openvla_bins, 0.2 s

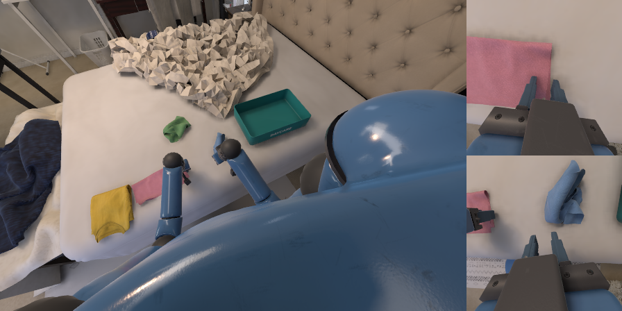R -63 10 777, -24 15 96, 80 -53 29, 29. L -275 86 851, -13 28 95, 91 -36 23, 31. Base. Camera 809, 0 -48 -88

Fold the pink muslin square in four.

128 128 128 128 128 128 79 127 129 128 128 129 128 58 128 128 128
